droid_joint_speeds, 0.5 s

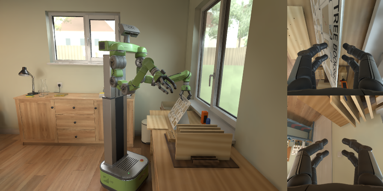R joints 18 -7 71 75 39 -108 -59, 627 -354 1186, 75 -16 -64, 21 98 0, 36, tips 18 -26 147, 18 26 147, -18 26 147, -18 -26 146. L joints 16 0 72 38 55 -142 -112, 535 328 982, 0 0 -100, 88 48 0, 39, tips 18 27 147, 18 -28 147, -18 -28 147, -18 28 147. Torso joints 763. Base. Camera 992 -1337 1362, -49 85 -20, 87 50 1

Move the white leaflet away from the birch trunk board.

[0.00, 0.00, 0.00, 0.00, 0.00, 0.00, 0.00, 0.72, 0.000, 0.000, 0.000, 0.000, 0.000, 0.000, 0.000, 0.000, 0.000, 0.000, 0.000, 0.000, 0.00, 0.00, 0.00, 0.00, 0.00, 0.00, 0.00, 0.86, 0.000, -0.016, 0.000, 0.000, 0.015, 0.000, 0.000, 0.013, 0.000, 0.000, -0.015, 0.000, 0.000, 0.000, 0.000, 0.000]
